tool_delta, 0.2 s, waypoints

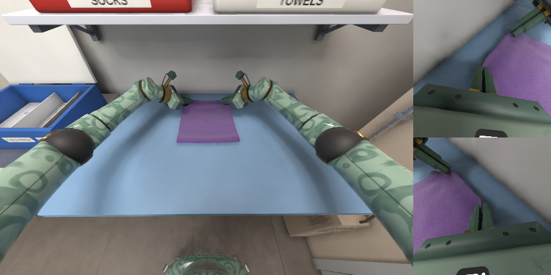R 83 399 567, -64 58 50, 49 -20 85, 5. L -87 396 563, 64 58 51, 49 20 -85, 4. Base. Head 0 50. Camera 1230, 0 77 64, 100 0 0

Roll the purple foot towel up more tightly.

R501508505496502497495 L501492505504502502497 B500500500
